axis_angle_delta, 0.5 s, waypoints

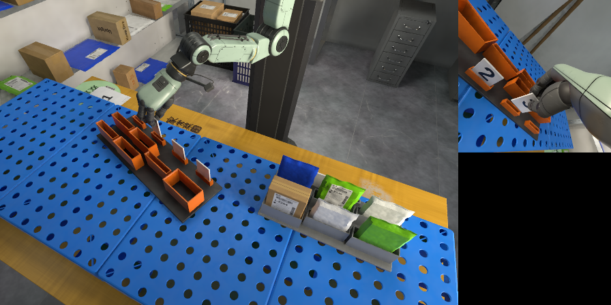R 511 -315 193, -3 -37 -93, 90 -41 14, 0, tips 20 47 148, 31 65 149, 8 64 149, -13 52 67. Camera 1048 95 774, -62 -18 -76, -29 96 1

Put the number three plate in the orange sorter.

position: 0.1 0.2 -0.7; rotation: -0.18 0.09 0.98 2.8; thumb: 0.2 2.2 -0.9; index: -0.2 -1.0 -0.4; middle: -0.1 -1.0 -0.5; ring: 0.0 0.0 0.0
